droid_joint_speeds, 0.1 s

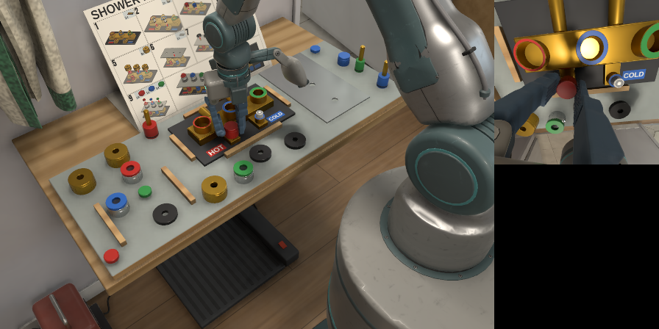R joints -6 37 116 -1 27 -153, 511 53 64, -1 -1 -100, -35 -94 1, 31. Torso joints 185. Camera -152 469 773, 57 -38 -73, -58 -81 -4

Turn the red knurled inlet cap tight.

[-0.02, -0.03, 0.07, -0.03, -0.11, 0.27, 0.77, 0.000]
